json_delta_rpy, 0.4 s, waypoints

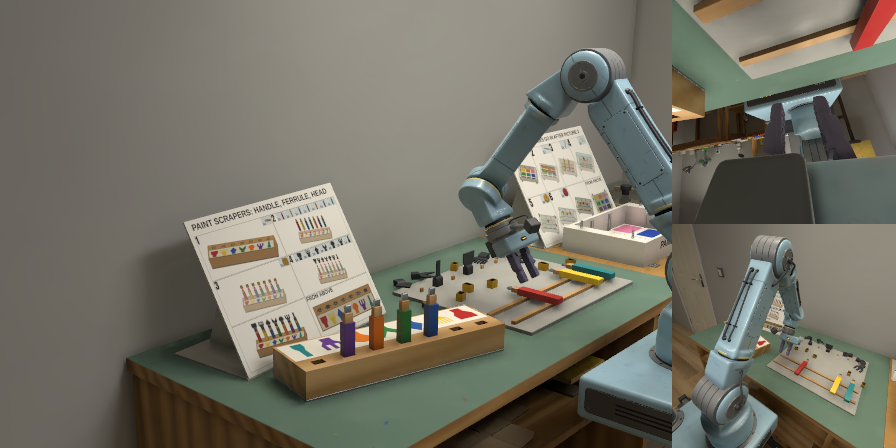R 409 39 949, -53 -3 -84, -3 -100 6, 30. Base. Camera -519 1579 1526, 66 -70 -26, -73 -69 0

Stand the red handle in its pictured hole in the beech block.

{"arm": {"position": {"x": 58.3, "y": -76.4, "z": -30.9}, "rotation": {"roll": 3.5, "pitch": 12.2, "yaw": 1.7}}, "base": {"forward": 0.0, "left": 0.5, "turn_left": 0.0}}
